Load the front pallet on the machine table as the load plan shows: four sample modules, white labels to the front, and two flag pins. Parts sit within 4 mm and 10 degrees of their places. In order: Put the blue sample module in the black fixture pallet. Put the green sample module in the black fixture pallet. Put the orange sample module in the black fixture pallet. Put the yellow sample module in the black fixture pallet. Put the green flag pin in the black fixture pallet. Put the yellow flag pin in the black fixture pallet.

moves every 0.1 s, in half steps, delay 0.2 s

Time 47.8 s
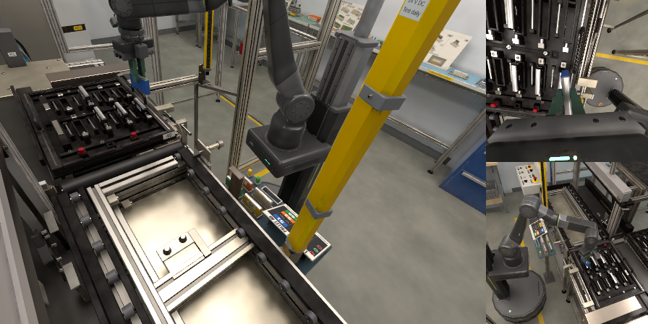C542 R419595442500600500557500582014e508510447

B528457512
B525461511
B522465510
B520469509
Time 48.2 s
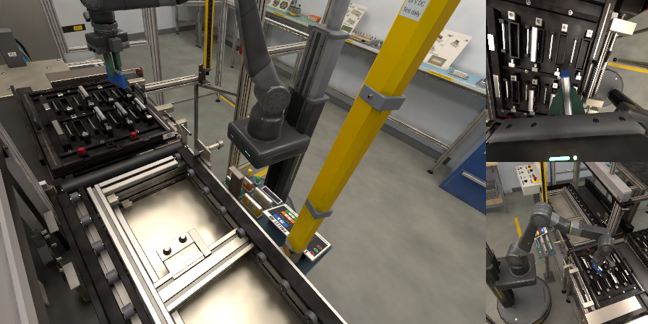C542 R400596446500600500554500584014e488510455

B517473507
B514478506
B511483505
B508488503
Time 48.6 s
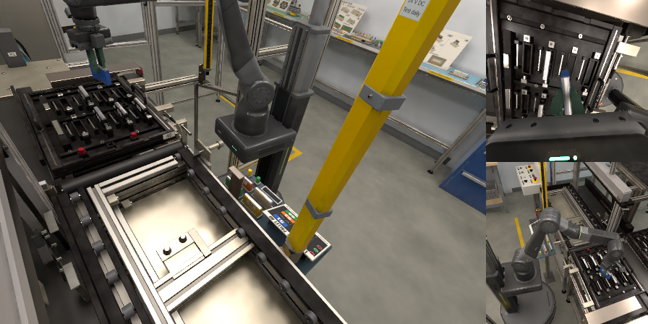C542 R387595449500600500552500586014e476510459

B505492502
hold
hold
hold
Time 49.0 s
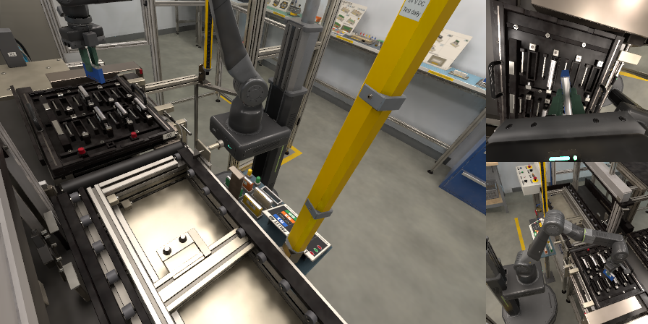C542 R383595449500600500551500586014e472510461

hold
hold
R488498488500502500500
R470498474500508500500
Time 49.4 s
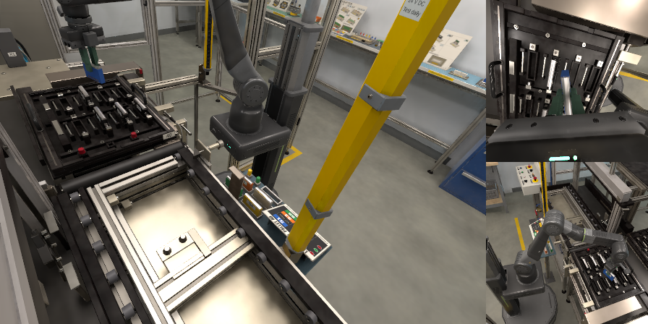C542 R384595449500600500551500586014e472510460

R441500455500524500500
R419502440500538500500
R419518440499540502500
R436536451499532502500
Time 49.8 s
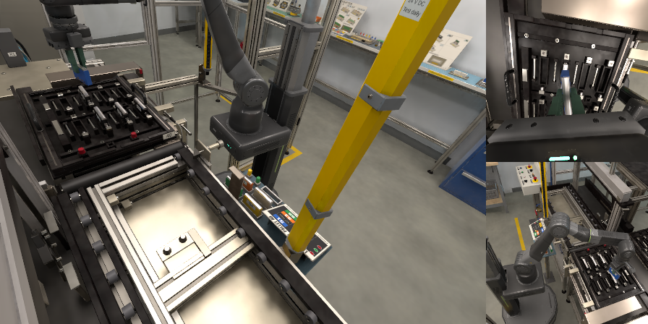C542 R371596440501600500565499576014e460518455

R464542472499518502500
R487540490
R500526500
R504512502
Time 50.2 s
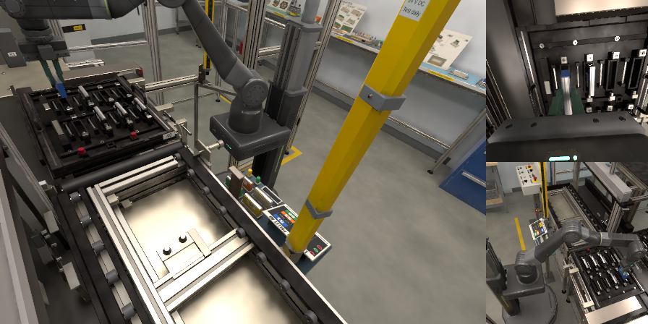C542 R361604433500600500576500565014e451527449

hold
R503498499
hold
hold
R502512501
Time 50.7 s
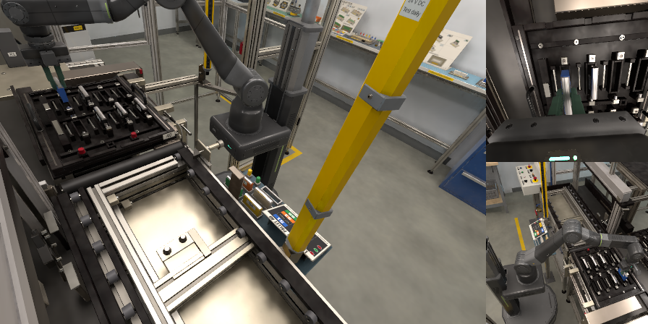C542 R362606433500600500576500565014e451527449

R500526500
R500532500
R502534501
R504530502
R503524499
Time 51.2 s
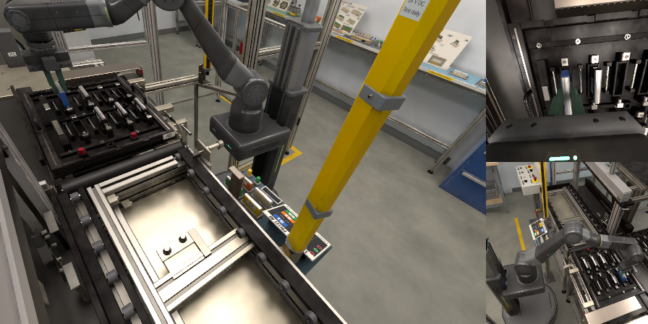C542 R361612433500600500576500565014e449529449

R503516499
R503508499
hold
hold
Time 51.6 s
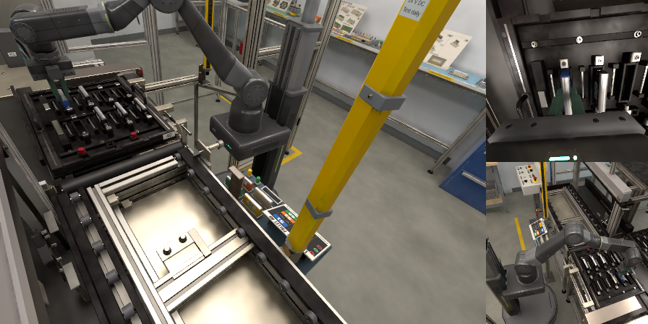C542 R361617433500600500576500565014e448530448

R502500501500500500516
hold
hold
hold
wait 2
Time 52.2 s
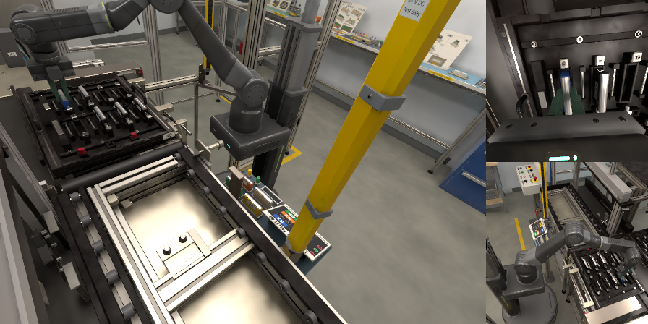C542 R361617433500600500576500565027e448530448

R504488500
R503470499
R512458497
R531454494
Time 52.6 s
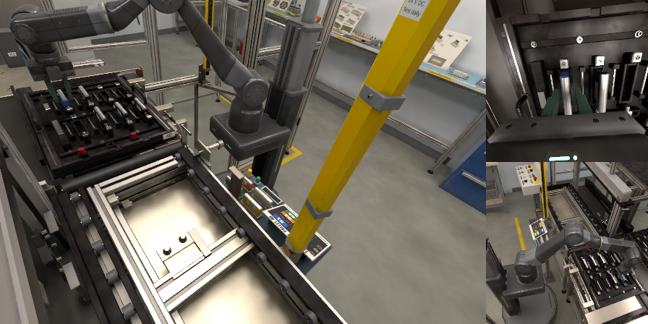C542 R361616433500600500576500565030e449529449

R561460485500500500506
R596470473
R621482467
R628488465
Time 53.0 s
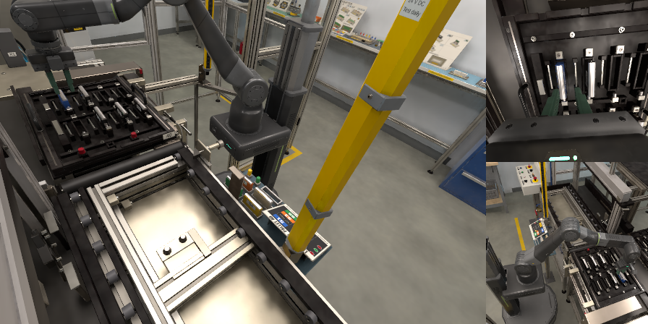C542 R371607430500600500576500565031e460519450

R630494466
R630496466
R630498466
R630498466
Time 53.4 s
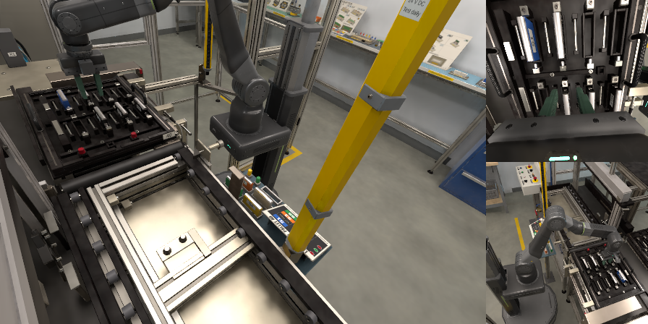C542 R399606423500600500576501565036e481507452

R630498464
R630498464
R628498465
R628498465
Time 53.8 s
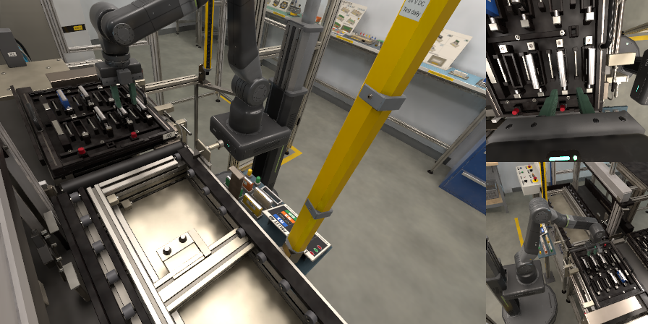C542 R427605415499600500576501565036e500501456

R630500466
R630502466
R628506465
R627510463
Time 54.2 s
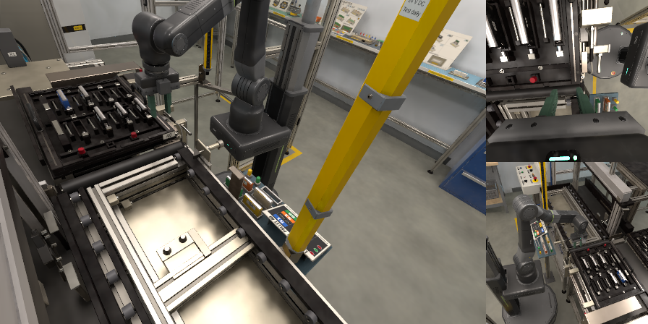C542 R456606408499600500576501565036e513498464

R626520464
R623532466
R616548467
R609564468
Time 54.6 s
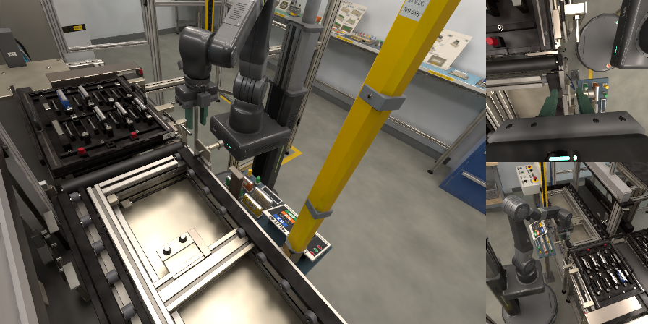C542 R484609401499600500576501565036e519497467

R595584471
R577602476
R555608482
R533606488
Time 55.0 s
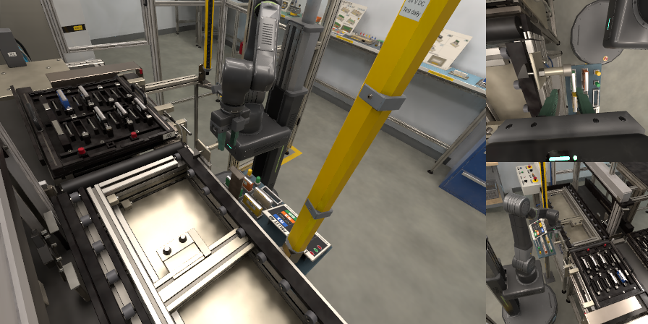C542 R506625395499600500576501565036e522499453

R516590494
R505566498
R500540500
R500520500
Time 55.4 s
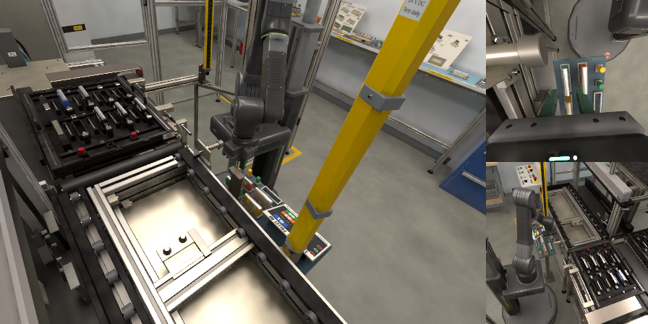C542 R513646393500600500576500565036e525506432

R500508500
hold
hold
hold
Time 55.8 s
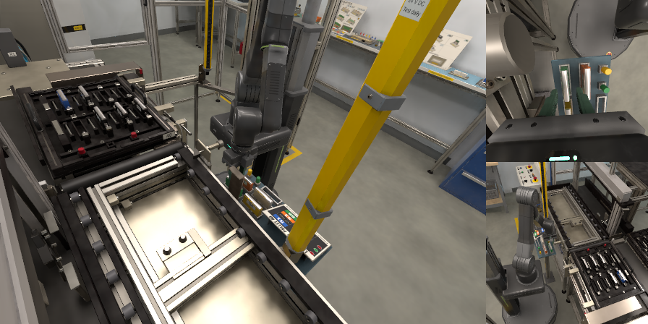C542 R513651392500600500576500565036e526508429

hold
hold
R496500505
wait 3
R497516501
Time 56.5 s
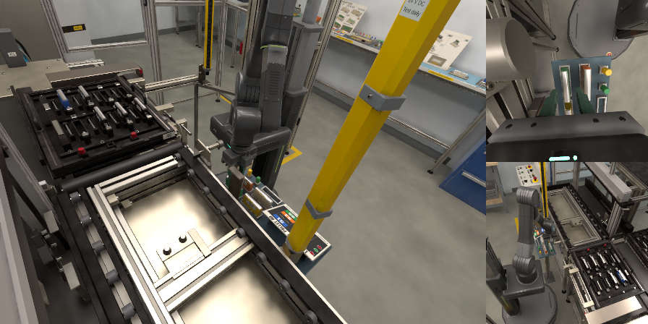C542 R513651393500600500576500565036e525508429

R496536500
R496544500
R497542501
R498528504500500500500
